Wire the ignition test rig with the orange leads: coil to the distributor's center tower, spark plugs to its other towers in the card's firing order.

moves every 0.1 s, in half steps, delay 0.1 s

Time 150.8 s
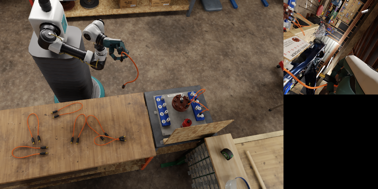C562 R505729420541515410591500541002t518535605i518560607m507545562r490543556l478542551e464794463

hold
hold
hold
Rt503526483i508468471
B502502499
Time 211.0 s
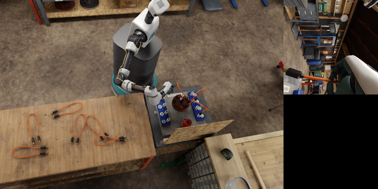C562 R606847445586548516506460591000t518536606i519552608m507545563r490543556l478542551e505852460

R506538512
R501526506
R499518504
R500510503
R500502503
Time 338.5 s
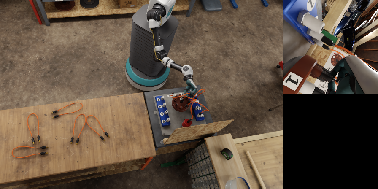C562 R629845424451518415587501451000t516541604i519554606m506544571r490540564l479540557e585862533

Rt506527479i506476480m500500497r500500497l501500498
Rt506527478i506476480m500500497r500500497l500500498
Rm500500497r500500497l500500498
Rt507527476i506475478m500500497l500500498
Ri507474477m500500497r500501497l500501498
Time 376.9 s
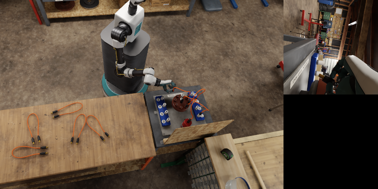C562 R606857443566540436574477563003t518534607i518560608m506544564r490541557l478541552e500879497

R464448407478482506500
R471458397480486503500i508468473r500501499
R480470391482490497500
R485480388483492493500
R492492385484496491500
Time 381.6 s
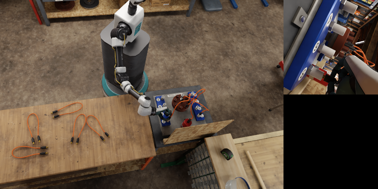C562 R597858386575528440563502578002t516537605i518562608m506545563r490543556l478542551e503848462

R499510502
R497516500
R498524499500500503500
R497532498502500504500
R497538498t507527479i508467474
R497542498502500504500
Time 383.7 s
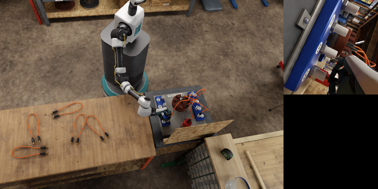C562 R597859386575529440562502578001t514538605i518562608m506545563r490543556l478542551e503849462

R499496504
R499512502503500502500
R498520499
R498522499503500502500
R497520500502500504500
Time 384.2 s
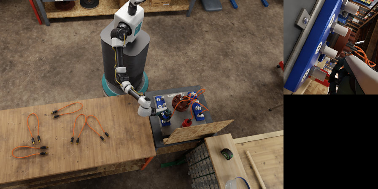C562 R597860386575529440562501578001t512538604i518562608m506545563r490543556l478542551e504848462

hold
R499514502
hold
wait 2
R498504503500500500500t505515491i504480490
R499496504t501500500i500499500
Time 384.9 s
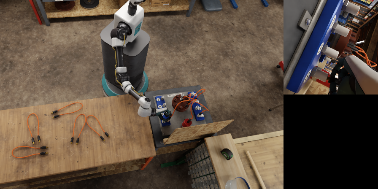C562 R597861386575530440562501578001t512538604i518562608m506545563r490543556l478542551e505848462

Rt500498500i500502500
R499494502498500499500t500496501i500505500
R500492503496500495500t501492502i500506499m500499503r500499502l500499501
R500488503495500494500t504491502i499505499m500499506r500500504l501497503
R500486503493500490500t505495500i500501499r500499504l501498505
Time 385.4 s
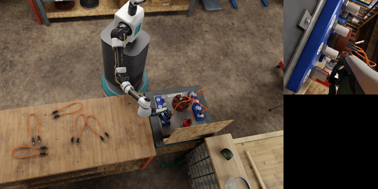C562 R597860386575529440562500578008t511533606i518567608m506545563r490543556l478541551e503849462

R500484503491500489500t504499500i500498500m500500506r500497504
R502486504491500489500m500500505r500498504l500500502
R502486504494500491500t501500500m500499505r500499505l500500502
R502490504496500495500t501500500i500499500
Rl500500502
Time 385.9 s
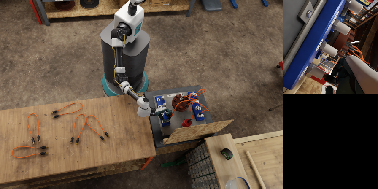C562 R597857386577518439562500578012t516528606i518567608m506544573r490540563l478539556e502849462

Rr500500501
Rl500500502
hold
Rt500505500i500495500l501500501
hold
Ri500495500
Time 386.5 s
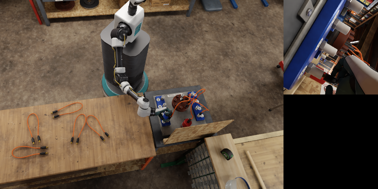C562 R598857386577517439562500578007t517531606i518563608m506543574r490540566l479539559e502849462

R499496502i500501500
Rt500501500i500501500
Rt500498500i500499499
Rt502509494i503486493m500500499r500500499l500500499
R499496504t503521486i505476484m500500497r500500497l500500497
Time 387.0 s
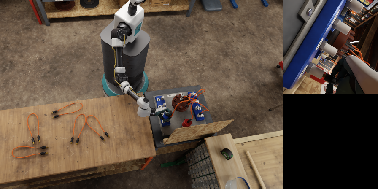C562 R598857386577517439562500578006t517532606i518563608m506543574r490540566l479539559e502849462

Rt505529480i507472478
Ri506474479m500500497r500500497l501500497
Rt504529481i506473480m500500497r500500497l501501498
R498498503t504528481m500500497l501501498
R498502503i507472479m500500497r500500497l500500498
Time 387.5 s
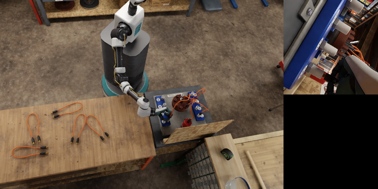C562 R598857386577517439562500578000t518536604i518560607m507543569r490540561l479540555e502849462

R499508502502500501500i507471478m500500497l500500498
R500512500t505526481i507471477m500500497r500500497l500500498
R498514499500500503500
R497512500500500503500t506524483m500501498r500501498l500501498
hold
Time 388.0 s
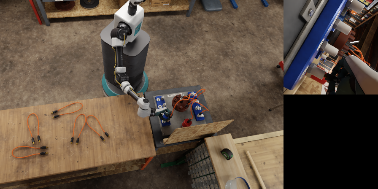C562 R598857386577518439562500578000t516539603i518562607m507543565r491540558l479540552e503849462

hold
R496520499500500503500t507523485i508470476m500501499r499501499l500501499
R496530499
R494538498502500504500t506524483r499501499l500501500
R494542498
R494546498
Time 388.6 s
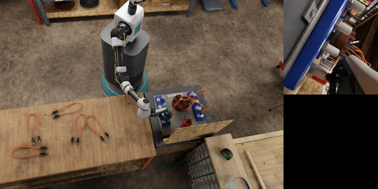C562 R598858385577519439562499579000t513539602i518562607m507545563r490542556l478542551e504848462

R494550498
R495548496501500506500
R498546496
R497538498
R493530502
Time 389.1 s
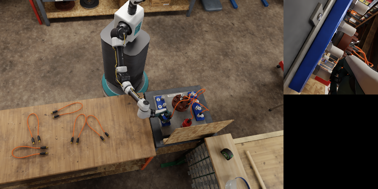C562 R598861385577520440562499579000t512539602i518562608m507546562r490542556l478542551e505848462

R490530503
R489530505
R494530505
R496530505
R494530501
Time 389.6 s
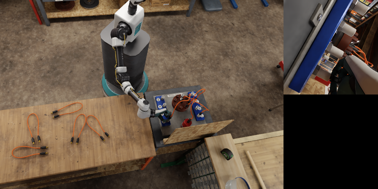C562 R598861385577520439562499578000t512539602i518562608m507546562r490542556l478542551e505848462

R491530499
hold
R493530500
R493530502
hold
hold
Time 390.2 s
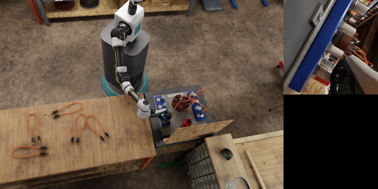C562 R598861385577519439562499579000t512539602i518562608m507546562r490542556l478542551e505848462

R492534504
R491538506
R491540506
R490540503501500506500
R493534502
hold
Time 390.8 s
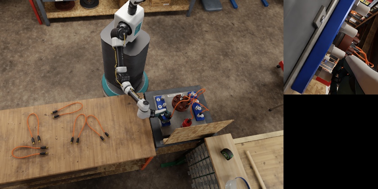C562 R598862385577520439562499578000t512539603i518562608m507546562r490542556l478542551e505848462

hold
R491532506
R490532507
hold
R491532509
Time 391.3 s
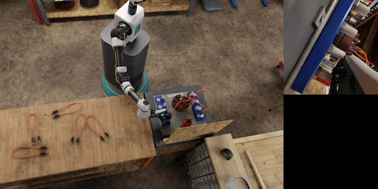C562 R597862385577520439562499578000t512539603i518562608m507546562r490542556l478542551e505848462

R494532508
R492532504
R489532502
hold
R491532506
hold
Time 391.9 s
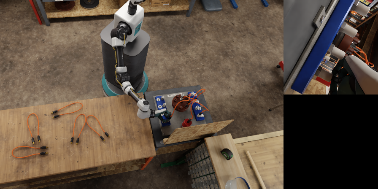C562 R597862385577520439562499578000t512539603i518562608m507546562r490542556l478542551e505848462

hold
R495520504500500503500
R498506503502500501500
R499492504498500499500
R500482507497500498500
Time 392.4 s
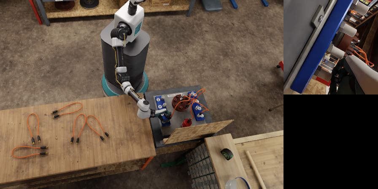C562 R598862385577521439562498578000t513539603i518562608m507546562r490542556l478542551e505848462

R497482508
R497484508
hold
hold
hold
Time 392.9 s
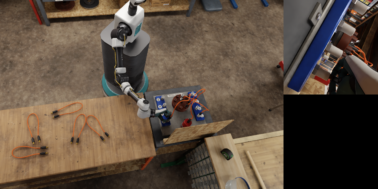C562 R598861385577519439562499578000t514539603i518562608m507545562r490542556l478542551e503849462

hold
hold
hold
R499502504
R498514503502500501500
R498520503502500504500
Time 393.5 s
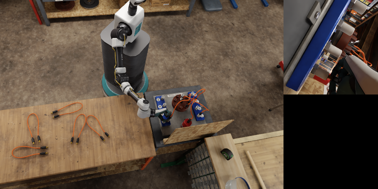C562 R598860385577518439562499578000t514539602i518562608m507546562r490542556l478542551e504849462

R499522502
R496520502
Rt509523485r500501500
R498514503
hold
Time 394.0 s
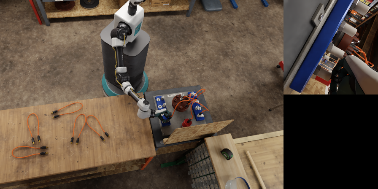C562 R598862385577520439562499578000t513540602i518562608m507546562r490542556l478542551e505848462

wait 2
R498506503t504512494i504482490
R499498504500500500500t500500501i500499500
R499496504t500498500i500502500
R499494504498500499500t500496501i499504499
R499490504t502493502i500504499m500500502r500499502l500499501
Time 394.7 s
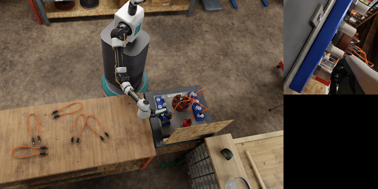C562 R598862385577520439562499578003t512537603i517564609m507545563r490543556l478542551e504849462

R499484504t504491504i500503499m500499506r500499504l501498505
R498478506498500499500t504494503i500501500m500497508l500499503
R500474507497500498500t503497501i500499500m500500508r500499506l501499505
R500472507t502499500m499501508l500499504
R501474506m499501507r500499505
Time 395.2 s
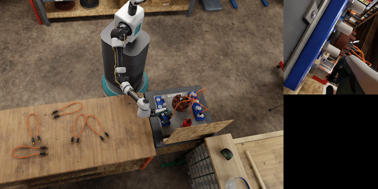C562 R598858385577518439562499578012t516528606i517567608m507544571r490541562l478540556e502849462

R499478504498500499500m500500503r500500502l500499502
R498482506m500499499r500500502
R498488506l501500501
Rm500500499
hold
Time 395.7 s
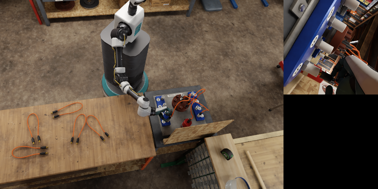C562 R598854386577517439562499578012t517528606i517566608m506543575r490540566l478539559e501848462

hold
Rt501505500i501495500
R500496503499500502500
Rt500504500i500495500
Ri500500499
Rt500501500
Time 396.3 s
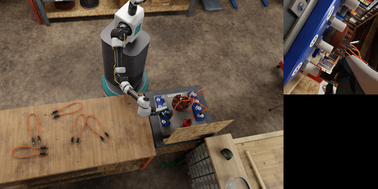C562 R598854386577517439562500578005t518533606i518562608m506544574r490540566l479539559e502848462

Rt500502500
Rt500503500
R498498503t500503500
R499504502t500503500
R497512500502500501500
R498516499502500504500
R498514499t501508494i502488494m500500498r500500498l500500499
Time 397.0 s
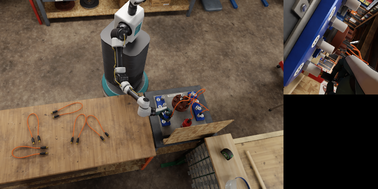C562 R598855385577518439562500578003t517536607i518565608m506544575r490540566l479539559e502848462

R500506500t503518487i504479487m500500497r500500497l500500497
Rt504521484i505476484m500500497
Rt504523483i505476483m500500497r500500497l501500497
R496500502t505525481i506475481m500500497r500500497
Rt505526480i506474480m500500497l501501498
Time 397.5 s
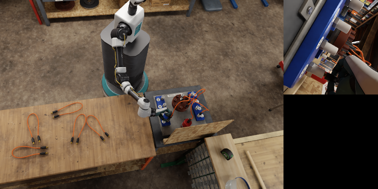C562 R598857385577519439562500578000t517538604i518562606m506544570r490540563l479539556e504848462

Rt505525481m500500497r500500497l500501498
Rm500500497l500500498
Rm500500497r500501497l500500498
hold
R496506502502500501500t505524482m500501498r500501498l500501498
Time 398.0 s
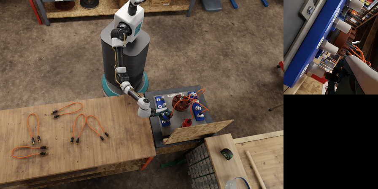C562 R598857385577519439562500578000t517540604i518562606m506544565r490540559l479540553e503848462

R496518502503500502500
R494528501502500504500
R493534500504500505500t506523484i507472479r499501499l500501499
R494538498t506523483
R494542498502500507500
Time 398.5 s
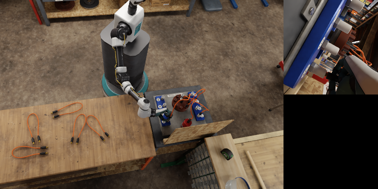C562 R598858385577520439562500578000t515541603i518563607m506546563r490542557l478541551e505847461

R495542496
R496542495
hold
R493532502
R494518505497500500500
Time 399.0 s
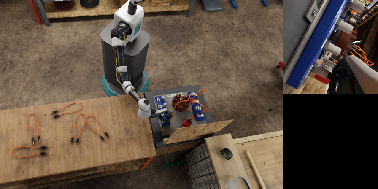C562 R598860384577522440562499579000t515541603i518563607m506547562r490542556l478542551e507846461

R499496509497500498500
R499476512494500495500
R498462516492500494500
R499458519t505524482i507471477r500501499
R497460518496498495500
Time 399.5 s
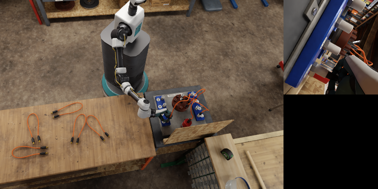C562 R598859384577520439562500578000t518541602i518561608m506546562r490542556l478542551e503849462

Rt504525481i507473476
hold
hold
R497482510t501519487i505479485
R497500508502498501500t499505497i501496497
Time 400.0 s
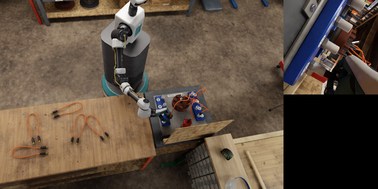C562 R599856383577516439562501578000t521543604i519553607m506546562r490543556l478542550e503848461

R493508510t499492500i499511502m500500502r500499502l500499501
Rt498485502i498515501m500498504
R495506511t498483502i498514499m500499505r500498506l501498505
R497502508t498489502i499508499m500498509r500499504l501499504
R500500507t499497501i500501500l501499506
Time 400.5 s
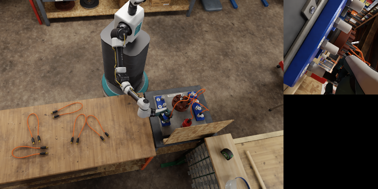C562 R598857385577517439562501579011t519530606i517567608m506544566r490541558l478540552e503848462

R500498510t499502500i500497500m500500505r500500502
Rm500500503r500500502l500500504
Ri500498500m500501502r500500502l500500502
Rr500500502
Rr500500502
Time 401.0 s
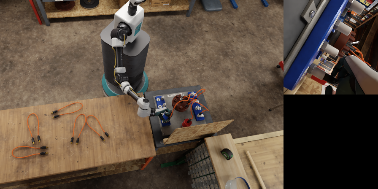C562 R598858386577518439562500579012t517528606i517567608m506544574r490541564l478539559e502849462

Rr500500502
Rt500504500i500495500
hold
Ri501495500
Rt501502500i501495500
Rt500502500i500500499
Rt500499500i500499500
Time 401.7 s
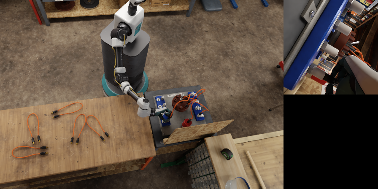C562 R598858386577518439562500579005t518532607i518561608m506544574r490541566l478539559e502849462

Rt501510494i502488493m500500498r500500499l501500499
Rt503522486i505477485m500500497r500500497l501500497
Rt504529479i507472477m500500497
Rm500500497r500500497
Rt505529480i507473478m500500497r500500497l501500498
